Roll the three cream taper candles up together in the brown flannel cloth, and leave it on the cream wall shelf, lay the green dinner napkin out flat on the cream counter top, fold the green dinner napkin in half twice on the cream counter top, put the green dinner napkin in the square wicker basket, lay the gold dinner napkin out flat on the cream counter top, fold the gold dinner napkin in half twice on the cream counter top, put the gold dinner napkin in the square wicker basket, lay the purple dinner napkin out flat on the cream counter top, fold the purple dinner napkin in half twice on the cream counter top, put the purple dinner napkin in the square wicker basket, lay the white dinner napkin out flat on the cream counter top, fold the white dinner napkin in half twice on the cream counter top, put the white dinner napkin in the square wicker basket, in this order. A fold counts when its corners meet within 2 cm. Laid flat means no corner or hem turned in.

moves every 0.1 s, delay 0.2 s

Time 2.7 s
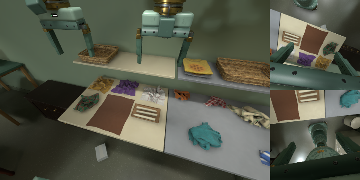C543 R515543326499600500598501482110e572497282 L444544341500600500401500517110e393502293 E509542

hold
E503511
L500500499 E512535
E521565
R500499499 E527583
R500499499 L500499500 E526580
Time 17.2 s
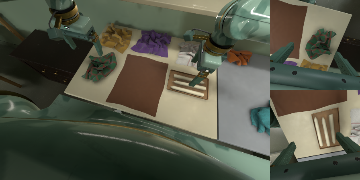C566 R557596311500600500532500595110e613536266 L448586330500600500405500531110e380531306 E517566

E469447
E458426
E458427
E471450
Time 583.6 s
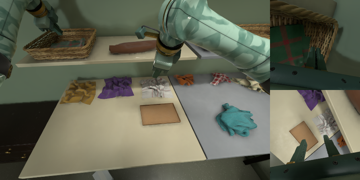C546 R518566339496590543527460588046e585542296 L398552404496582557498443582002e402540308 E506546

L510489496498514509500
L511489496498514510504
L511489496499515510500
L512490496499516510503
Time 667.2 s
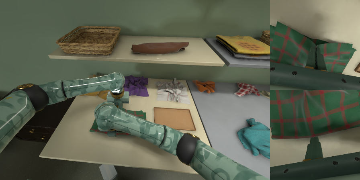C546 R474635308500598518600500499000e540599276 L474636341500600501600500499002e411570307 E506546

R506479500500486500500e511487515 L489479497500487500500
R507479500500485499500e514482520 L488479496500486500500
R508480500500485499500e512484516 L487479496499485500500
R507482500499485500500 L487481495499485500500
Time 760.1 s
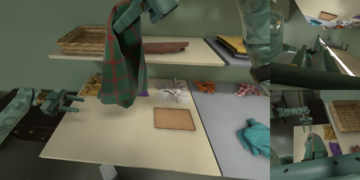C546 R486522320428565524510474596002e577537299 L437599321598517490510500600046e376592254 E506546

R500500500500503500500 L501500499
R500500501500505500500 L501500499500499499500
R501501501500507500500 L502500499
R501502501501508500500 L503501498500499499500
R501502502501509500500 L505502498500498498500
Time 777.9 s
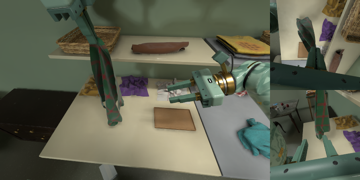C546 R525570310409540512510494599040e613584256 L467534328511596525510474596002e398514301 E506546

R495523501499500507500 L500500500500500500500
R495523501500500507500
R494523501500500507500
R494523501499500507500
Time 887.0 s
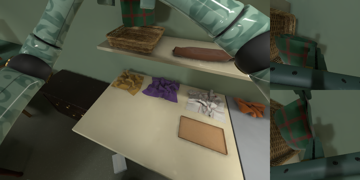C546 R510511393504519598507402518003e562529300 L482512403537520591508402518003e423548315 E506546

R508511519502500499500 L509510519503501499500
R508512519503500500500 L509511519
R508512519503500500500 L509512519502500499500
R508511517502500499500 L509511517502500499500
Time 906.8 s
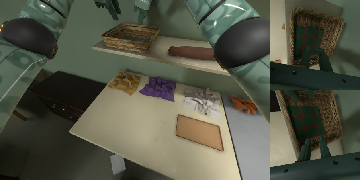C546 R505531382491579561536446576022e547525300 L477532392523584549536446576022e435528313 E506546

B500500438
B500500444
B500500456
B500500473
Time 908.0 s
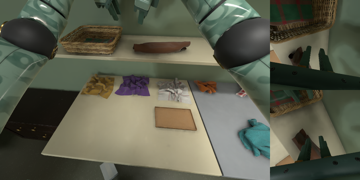C546 R505531381491579560536446576022e548525300 L477532392523584549536446576022e436528314 E506546

R506506470495497495500 L482505470496488498503
R506508462495497494500 L478507462496487497500
R507510457495496494500 L475509456495485497503
R507511453494496494500 L472511453494484497500
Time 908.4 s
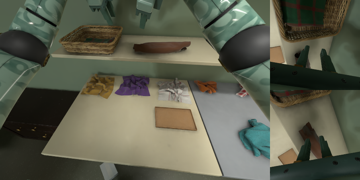C546 R507533371494583556529448580025e553528300 L471533382518585549520448583031e428534315 E506546

R509512451493496493504 L471512452494484497503
R510514452493496492500 L471514452494484497500
R510514455493496493503 L473515455493484497503
R509515460493497494500 L476515462493485496500
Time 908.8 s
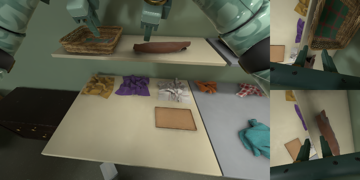C546 R509538351499587550519451585029e565529300 L459538362510587548497452588037e406535310 E506546

R509515464493497494500 L478515468494485496507
R508517469493498496500 L481517474494486497500
R508518473492499499503 L484519479495487496507
R509522475491500501500e513509498 L486523481495487496500
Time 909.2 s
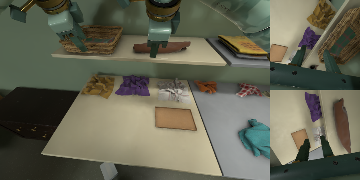C546 R513545335504590543510457590030e574523297 L449545347505590543475459588047e390532301 E506546

R509525475491500501500 L487526481495487496507
R508528476492500501500 L487529482495488496500e483515486
R509530476492501501503 L487531483496488496507
R509531477492500500500 L488533484496488496500
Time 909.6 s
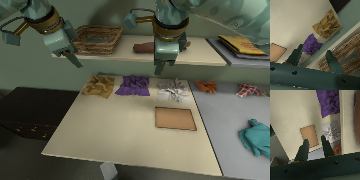C546 R516555324503595533510467594033e581526296 L442555339503592538456467583061e382534294 E506546

R508532479493500500500 L489535485496487496507
R508532481493500501500 L489536486496487495500
R507532482493500501503e510526498 L489536488496488495508
R506531483493500500500e508526498 L490535490496488496500
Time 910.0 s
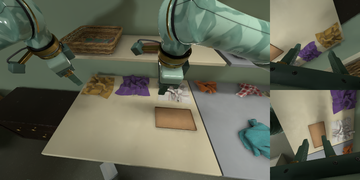C546 R519569315502597523511477597036e586533295 L437571332502594533439475575075e375541288 E506546

R505530485493500500500e505525498 L491535492496488496507
R503528487494500501500 L492534494496488496500
R501527489494500501500 L492533497497488496503
R500524491496500501500 L493532503499489496500
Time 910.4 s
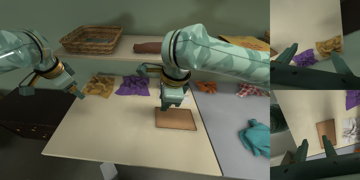C546 R522582308501599513511487599039e590544294 L433586328502596528425483564090e370547281 E506546

R499524492497500502500 L494533510501488495503
R499524493498500503500 L495534519502488495500
R500525494498500503500e503528492 L495535527503488495504
R499525494498500502500e502527492 L496536533503487495500
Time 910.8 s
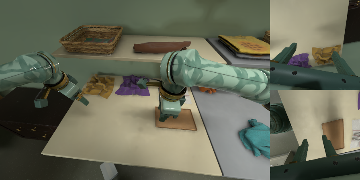C546 R522593305499600507511493599039e592553292 L430600331503596527413489549096e368552277 E506546

R498523495498500502500e501526491 L497536535503487496503
R499522495498500503500 L497534537504488496500
R499520495 L498531537504489496503
R499517495499500502500 L499526534503490496500
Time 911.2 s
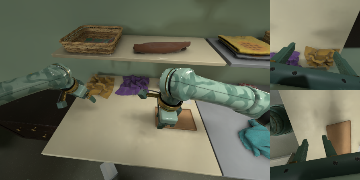C546 R521604303495600504511497599039e592565289 L428617345504595531405494531103e372560280 E506546

R499514496498500502500 L499522529503490496504
R500510497 L499515522503491497500
R500506499499500501500 L500509514502493497500
R500503499 L500503507502496498500
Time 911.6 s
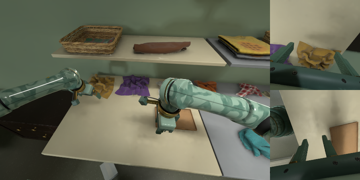C546 R521612301492600501512500599039e593573285 L428628359504594535401498516110e378567285 E506546

hold
hold
hold
L501500500
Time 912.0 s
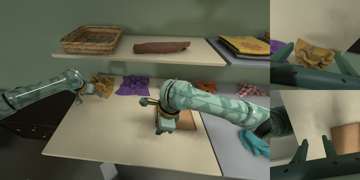C546 R521613301492600501511500599039e593575284 L428630362504593537401500511110e380569286 E506546

hold
hold
R501500500
hold
hold
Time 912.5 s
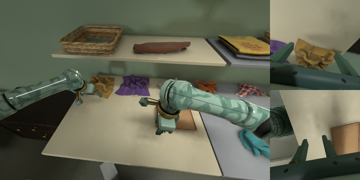C546 R521613301492600501511500599039e593575284 L428630362504593537401500511110e380569286 E506546

hold
L500502506500502500500
L500505513500504500500
L501510521500505500500
L501513528500506500500
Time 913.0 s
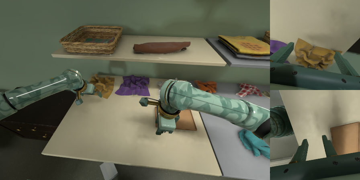C546 R521613301492600501511500599039e594575284 L428631363505593537401500512110e380569287 E506546

L501516531500506500500
L501517531501506500500
L501517526501506500500
L501516519501505501500
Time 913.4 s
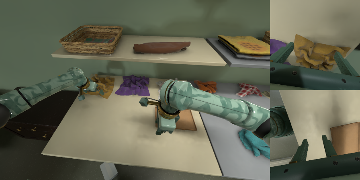C546 R521613301492600501511500599039e594575284 L428636374508593536402500521110e388573293 E506546

L501516511
L500515506
L500513503
L500511502
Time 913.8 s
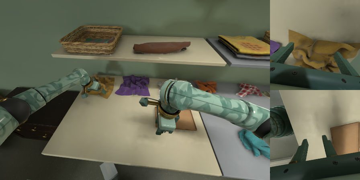C546 R521613301492600501511500599039e594575284 L429644383510593536404500528110e398576298 E506546

L500508500
L500506500
L501504500
hold
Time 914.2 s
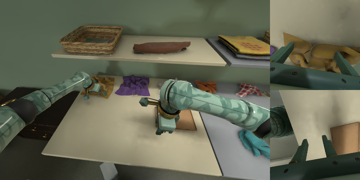C546 R521613301492600501511500599039e594575284 L428649384510593536404500528110e401578298 E506546

L500501499
hold
hold
L500501497
L499501494
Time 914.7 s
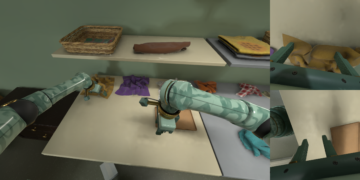C546 R521613301492600501511500599039e594575284 L429650384510593536404500527110e401579298 E506546

L499501491
L498501488
L498501485
L498501483
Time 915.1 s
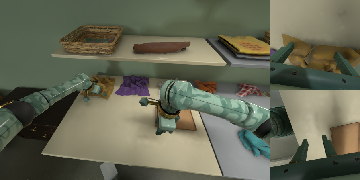C546 R521613301492600501511500599039e594575284 L429650381510593536404499527110e399579297 E506546

L499501479
L499501475
L499501471
L500501469
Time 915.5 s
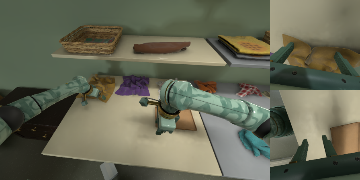C546 R521613301492600501511500599039e594575284 L428650373510593536404499527110e393579293 E506546

L500501467
L500501466
L500501466
L500502465e483493484
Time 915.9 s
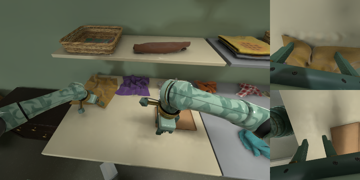C546 R521613301492600501511500599039e594575284 L428650360510593537404499527110e384578285 E506546

L500502466
L501502467
L501502470
L500502472
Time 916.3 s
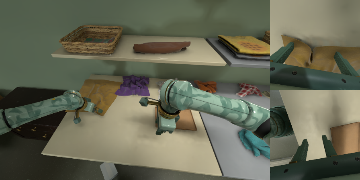C546 R521613301492600501511500599039e594575284 L428650346510592537404499527110e376575278 E506546

L500502476
L500502480
L500502486
L500502491
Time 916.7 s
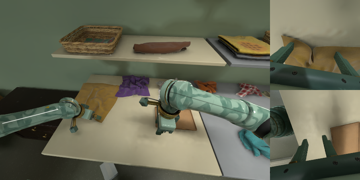C546 R521613301492600501511500599039e594575284 L428650336510592537404500527110e372574272 E506546

L500502494
hold
hold
hold
